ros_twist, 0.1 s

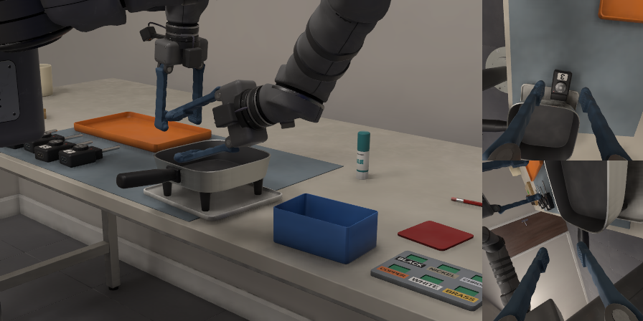R 423 14 147, -21 90 -39, -8 -41 -91, 55. L 554 204 122, -1 11 -99, 100 2 0, 68. Camera -271 -943 449, 63 73 -28, 76 -65 -1

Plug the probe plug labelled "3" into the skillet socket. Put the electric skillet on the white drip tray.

right_twist: {linear: {x: 0.002, y: -0.017, z: 0.089}, angular: {x: 0.00, y: 0.00, z: 0.00}}
right_gripper: {position: 0.055}
left_twist: {linear: {x: -0.002, y: 0.000, z: 0.069}, angular: {x: 0.00, y: 0.00, z: 0.00}}
left_gripper: {position: 0.068}
